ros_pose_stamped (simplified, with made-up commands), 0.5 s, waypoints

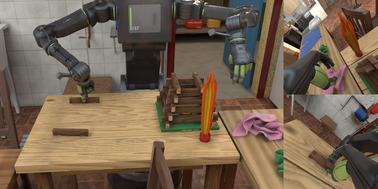R 289 -315 22, 0 1 -100, -100 -2 0, 13, tips 16 33 124, 23 62 125, 6 61 125, -10 40 63, -21 40 56. L 535 337 222, -1 0 -100, -100 -2 1, 30, tips 15 -24 124, 24 -69 125, 6 -70 125, -10 -40 66, -22 -40 59. Base. Camera 1632 -93 733, -89 4 -46, 5 100 -1
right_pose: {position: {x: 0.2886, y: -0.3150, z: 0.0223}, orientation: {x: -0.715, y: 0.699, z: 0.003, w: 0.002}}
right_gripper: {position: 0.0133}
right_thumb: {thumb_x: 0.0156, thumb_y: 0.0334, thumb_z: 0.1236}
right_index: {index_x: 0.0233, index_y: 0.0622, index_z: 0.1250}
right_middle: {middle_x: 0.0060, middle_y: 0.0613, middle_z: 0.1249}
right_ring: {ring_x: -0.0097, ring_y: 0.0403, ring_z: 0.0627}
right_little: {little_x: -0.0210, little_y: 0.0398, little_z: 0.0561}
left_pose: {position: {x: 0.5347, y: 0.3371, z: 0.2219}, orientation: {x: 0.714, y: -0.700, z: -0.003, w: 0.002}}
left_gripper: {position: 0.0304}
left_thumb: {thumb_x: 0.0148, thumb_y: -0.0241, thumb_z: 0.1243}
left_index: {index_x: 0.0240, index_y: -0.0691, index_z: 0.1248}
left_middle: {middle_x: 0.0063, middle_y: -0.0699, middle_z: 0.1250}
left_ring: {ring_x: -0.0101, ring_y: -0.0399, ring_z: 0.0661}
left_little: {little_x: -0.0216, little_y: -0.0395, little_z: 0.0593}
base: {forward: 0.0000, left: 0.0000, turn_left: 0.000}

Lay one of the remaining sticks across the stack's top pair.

right_pose: {position: {x: 0.2934, y: -0.2960, z: 0.0612}, orientation: {x: -0.672, y: 0.740, z: -0.001, w: 0.001}}
right_gripper: {position: 0.0005}
right_thumb: {thumb_x: 0.0167, thumb_y: 0.0472, thumb_z: 0.1195}
right_index: {index_x: 0.0224, index_y: 0.0547, index_z: 0.1230}
right_middle: {middle_x: 0.0060, middle_y: 0.0537, middle_z: 0.1220}
right_ring: {ring_x: -0.0096, ring_y: 0.0413, ring_z: 0.0572}
right_little: {little_x: -0.0212, little_y: 0.0410, little_z: 0.0522}
left_pose: {position: {x: 0.5346, y: 0.3372, z: 0.2219}, orientation: {x: 0.714, y: -0.700, z: -0.003, w: 0.002}}
left_gripper: {position: 0.0301}
left_thumb: {thumb_x: 0.0149, thumb_y: -0.0248, thumb_z: 0.1242}
left_index: {index_x: 0.0240, index_y: -0.0692, index_z: 0.1248}
left_ring: {ring_x: -0.0102, ring_y: -0.0400, ring_z: 0.0655}
left_little: {little_x: -0.0209, little_y: -0.0396, little_z: 0.0589}
base: {forward: 0.0001, left: 0.0001, turn_left: 0.000}
